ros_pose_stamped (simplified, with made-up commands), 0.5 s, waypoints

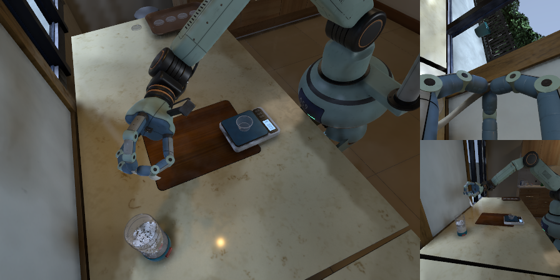R 676 257 313, 53 84 -9, 74 -42 52, 6, tips 0 -12 132, 8 5 132, -11 6 132. Camera 606 503 659, -17 -58 -79, -92 38 -8
pose: {position: {x: 0.6763, y: 0.2568, z: 0.3129}, orientation: {x: -0.526, y: -0.517, z: -0.658, w: 0.152}}
gripper: {position: 0.0062}
thumb: {thumb_x: 0.0000, thumb_y: -0.0120, thumb_z: 0.1320}
index: {index_x: 0.0080, index_y: 0.0047, index_z: 0.1319}
middle: {middle_x: -0.0107, middle_y: 0.0056, middle_z: 0.1318}

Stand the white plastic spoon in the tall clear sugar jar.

pose: {position: {x: 0.7275, y: 0.2961, z: 0.3063}, orientation: {x: -0.559, y: -0.424, z: -0.695, w: 0.155}}
gripper: {position: 0.0023}
thumb: {thumb_x: 0.0000, thumb_y: -0.0109, thumb_z: 0.1312}
index: {index_x: 0.0070, index_y: 0.0037, index_z: 0.1309}
middle: {middle_x: -0.0077, middle_y: 0.0046, middle_z: 0.1299}
